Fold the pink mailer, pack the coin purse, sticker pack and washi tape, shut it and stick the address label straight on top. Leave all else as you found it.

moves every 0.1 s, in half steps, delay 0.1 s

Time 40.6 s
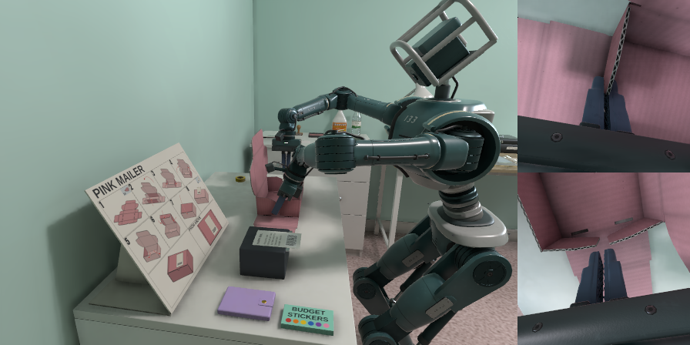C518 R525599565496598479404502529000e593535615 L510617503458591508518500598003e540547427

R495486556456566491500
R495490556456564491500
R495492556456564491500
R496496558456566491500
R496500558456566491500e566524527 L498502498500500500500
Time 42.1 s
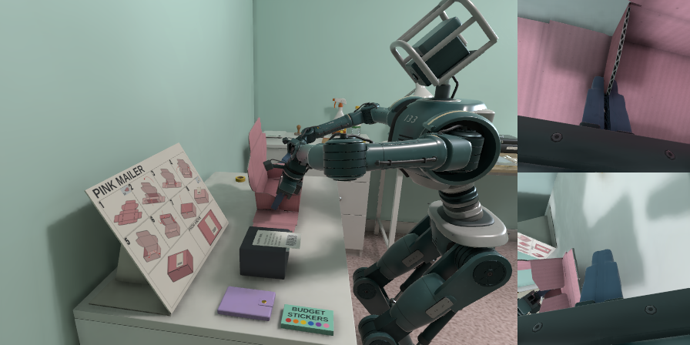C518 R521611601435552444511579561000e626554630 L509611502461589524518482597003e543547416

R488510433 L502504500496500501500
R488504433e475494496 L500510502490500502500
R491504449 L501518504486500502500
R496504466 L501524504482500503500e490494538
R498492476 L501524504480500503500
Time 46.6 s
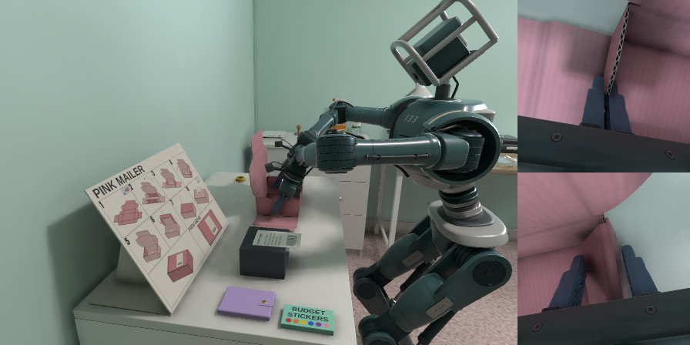C518 R514613557445583505517505598041e587548612 L510617503458591508518500598003e540547428

hold
R498510511506500497485
R497516517510500496470
R497514519
R499508518502502500476
R501504516498502500500
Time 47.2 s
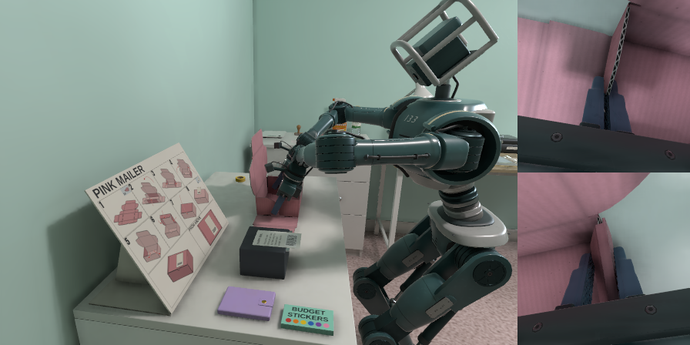C518 R514615559446584508517502599021e587549612 L509617503458591508518500598003e540547428

R500504514498502500490
R498506511500500500492
R497506507502500500494 L499516496500500500527
R497506507502502500494
R499506504502502498494
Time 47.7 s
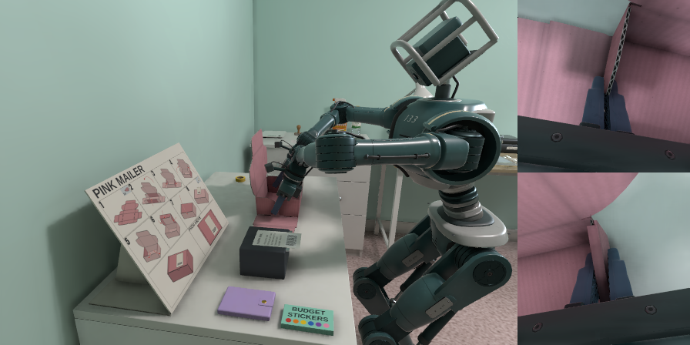C518 R514614560445583507517504598011e588549613 L510619503459591507518500598011e540548428

R500506502
hold
hold
L502494500
L511464496504500501500
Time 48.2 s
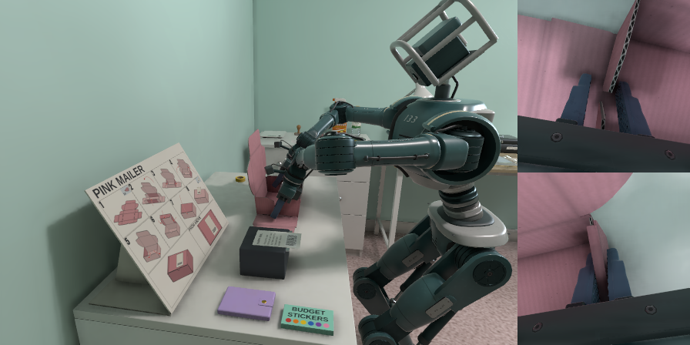C518 R514615560446584508518502598010e588549613 L510618503458591508518500598030e540547427

L521430490513498502500
R500506500 L516414475527498501500
L501418459538498499470e539472386
R500506502492500499500 L473430428554496497500e567490350
R501506504484498503500 L455446402564496495500e595518335
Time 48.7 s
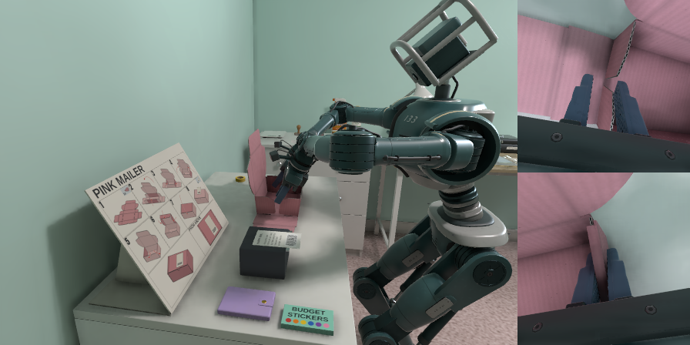C518 R514614561445584506518504598010e589549613 L511599494457585532516473595017e549541404

R501508506476498504500 L446466388568496494500e612538349
R501510506470500503500e537512526 L446478386566496495500e611548379
R501510508466500504500 L447490404560496496500e590554422
R502512510466500504500 L450500432554496497500e558550458
R502512510470500503500 L466510481538496497500
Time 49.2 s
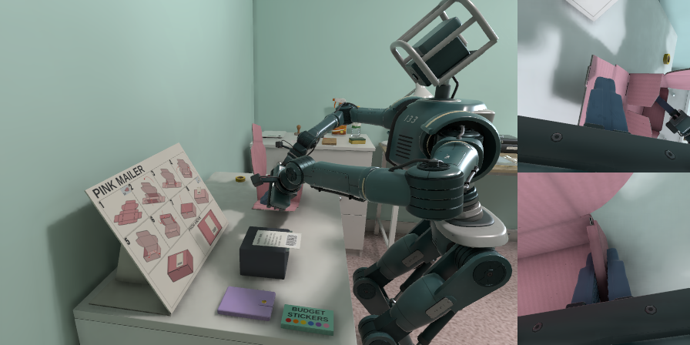C518 R514615562442580484516530594010e598552620 L498594468459557571511426566000e573553377

R502512510474502502500 L490508536
R501512508484502501500 L509506576
L515502585
R500510502508500497500 L513498561
R500510498519500495500 L505494530
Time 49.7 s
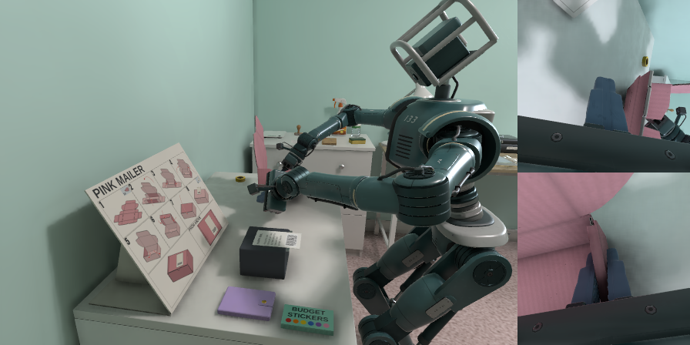C518 R514615563440576476515541590010e602553622 L498595482458552575511421561000e566554383

R499510496529502493500 L501504508
R499510494537502492500 L500526502500500500510
R499512494539500491500 L501542504500500500509
R499512494539500491500 L502542512500500500517e490506510
R499516496531500493500 L503530520
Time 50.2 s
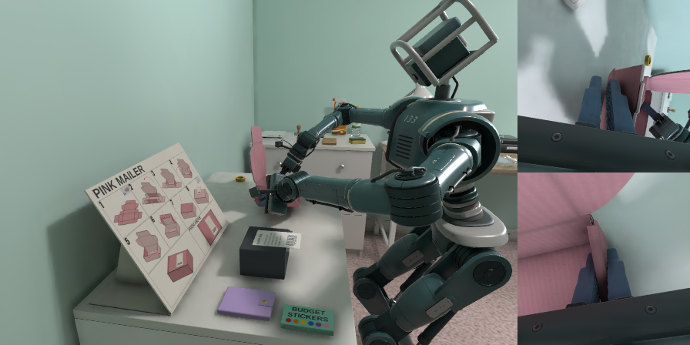C518 R514614561444583500517511598010e592550616 L499601484458552574510421561008e564556384

R498522498523502494500e462494470 L505516528500500500524
R498524502513502496500 L506502534
L507492539500500500514
L506488546
L507490550500500500503
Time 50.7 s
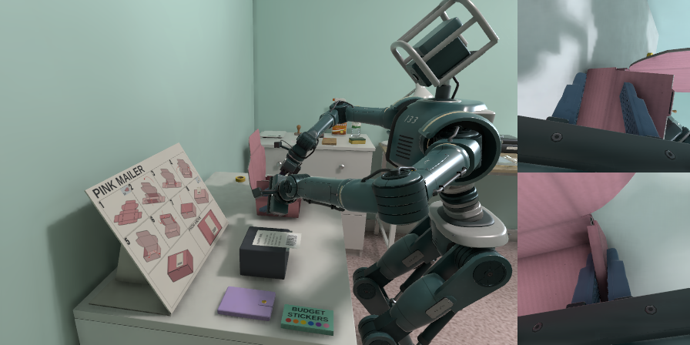C518 R513614560446583509517501599009e587548612 L500601493457552574511421561040e560557389

R499524504 L506494548
L505492542
L506494535498502500500
L505500530494502501500
L504510526484502503503
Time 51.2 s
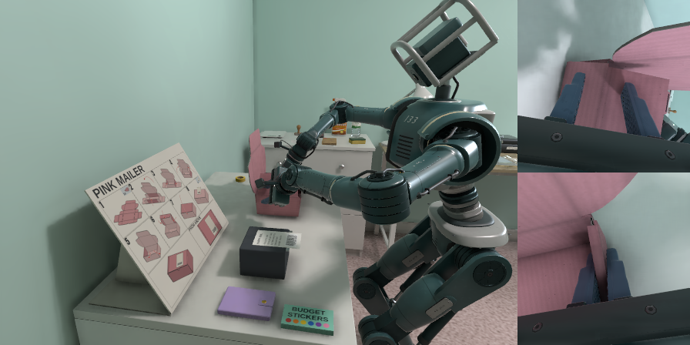C518 R513614560445583508517501599009e588549613 L502600502457553573511423563042e555560395

L504514524472502505505e474486535
L504518524457502507500e463472553
L504524522441500510500e454462573
L501532516431500512500
L500540510429500512494
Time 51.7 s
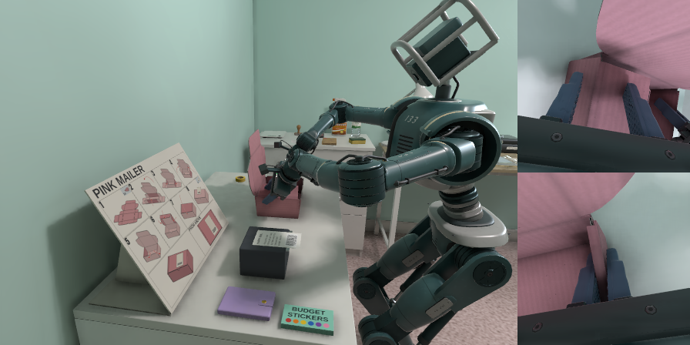C518 R513614560446583510517500598009e587548612 L503604507452574547516454588047e546554410

L499546504435500511500
R499524504500500498500 L499558496441500508500
L499558492456500504500
L495532495478500500500
hold
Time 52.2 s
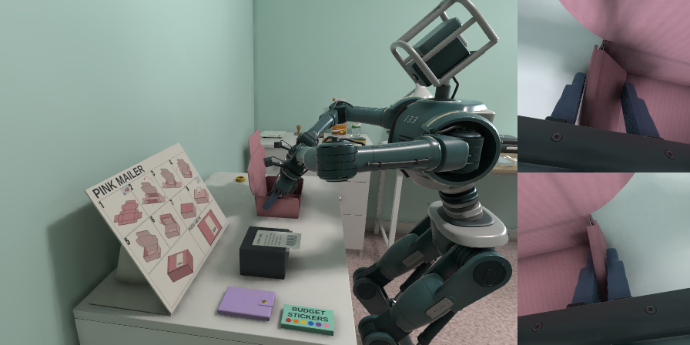C518 R513614560446583510517499598009e587548612 L503612508447583515517494598041e540551427

hold
L499508492494500501485e499490504
L500514486488498502470
L499512484492498501500
L498506486500500498479
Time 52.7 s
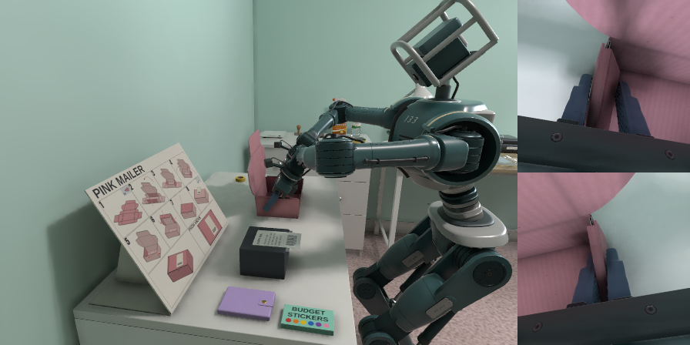C518 R513614560446583510517499598009e587548612 L503614505446583510516499599020e540549428

L496502490504500497500
L497500494504500499500
hold
hold
L498500498502500500495
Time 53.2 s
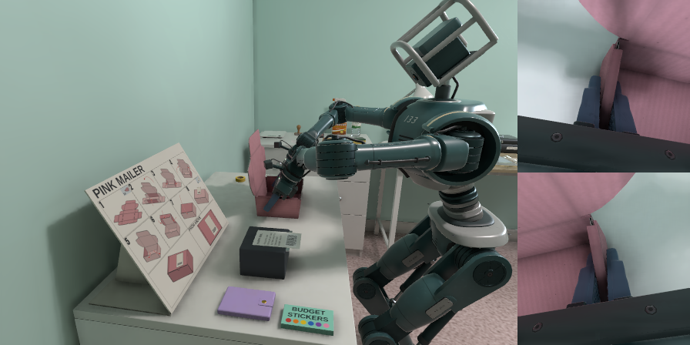C518 R513614560446583510517499599009e587548612 L503614504446584511516498599010e541550427

hold
R501522506500500498510 L498500498502500500510
R503518508510500496505 L497502496490502502505
R503510508517500495500 L499504494480502503500
R501496506518500497500 L501504496480500503500
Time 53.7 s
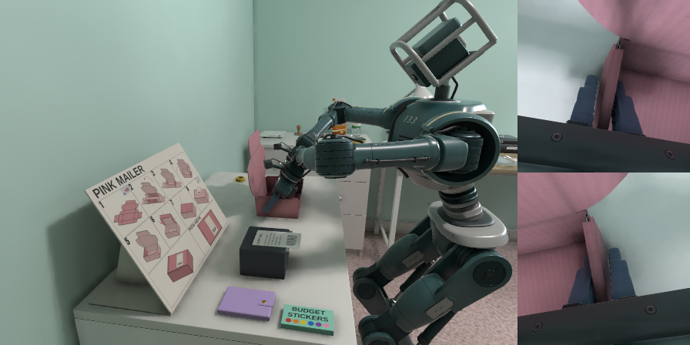C518 R514616560448584514516493598015e585548610 L503614504445584505517505598015e540549429

R499502508512500500500 L499508496486500502500
R497516509 L495520497492500501500
R493528507 L491534495
R492540510 L489542496
R490546512 L487548496
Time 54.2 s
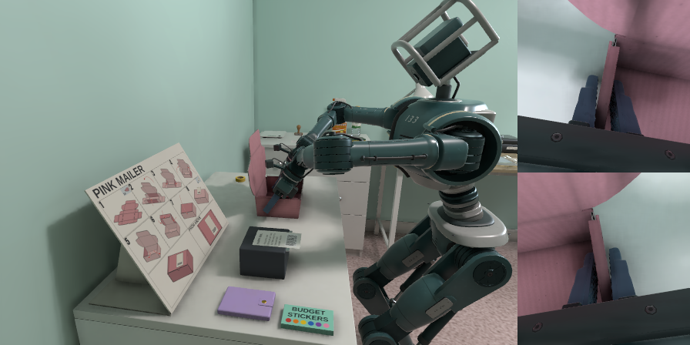C518 R514617560448583518515489598015e583549609 L503616504444583500517511598015e540549433

R488546512504502499500 L487546496
hold
hold
hold
L483538497
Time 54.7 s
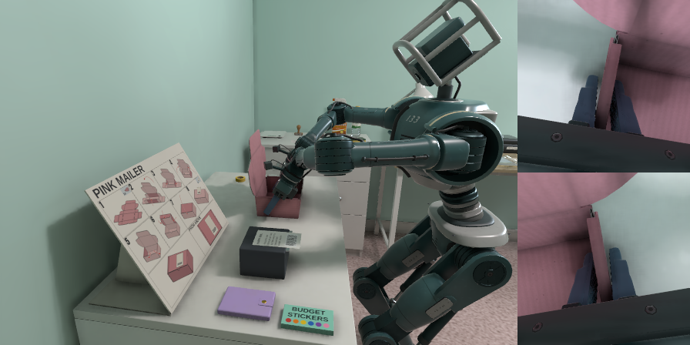C518 R514618560450585518515489598015e583549608 L503617504447585500517511598015e540550433

hold
hold
hold
hold
hold
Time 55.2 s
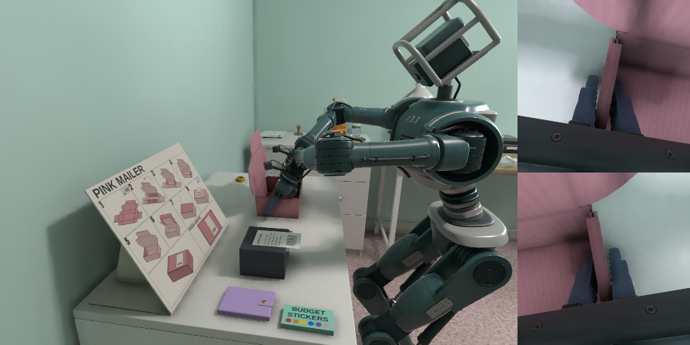C518 R514618560451585518515489598015e583549608 L503617504447585500517511598015e540550433

hold
hold
hold
hold
hold
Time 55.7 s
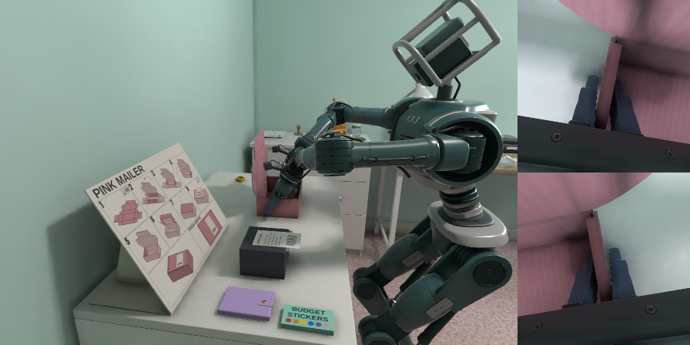C518 R514618560451585518515488598015e583549608 L503617504448585500517511598015e540550433

L481542497
L479546498
L479548497
hold
hold
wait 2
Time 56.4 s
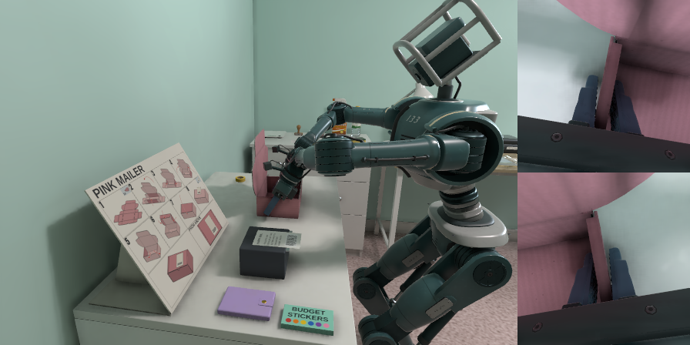C518 R514618560451585518515488598015e583549608 L503617504448585500517511598015e540550433

R491508508496502511511 L488514500506500509511
R499480504490502510500e524490524 L498480500513500506500e502508487
R514450500487500508500 L512448498515500504500
R536422496490500504540 L534422494512500500540
R564412497492500499500 L560410485506500501540e509432468
